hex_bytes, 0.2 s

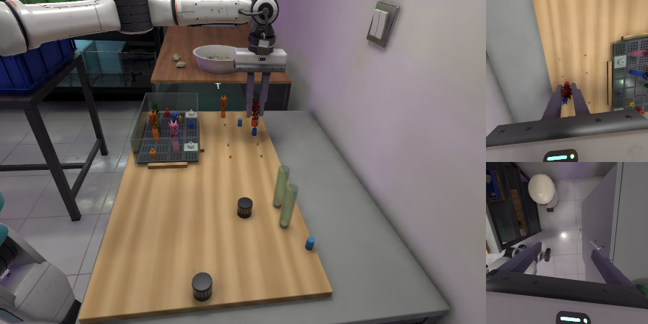R -98 254 -207, 0 100 0, -8 0 -100, 128. L 56 357 734, 0 100 0, -99 0 -14, 23. Base. Camera 486, 4 59 80, 100 -6 0

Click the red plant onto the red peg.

8008008008008008000006FC9966FE800800800FF7800800800
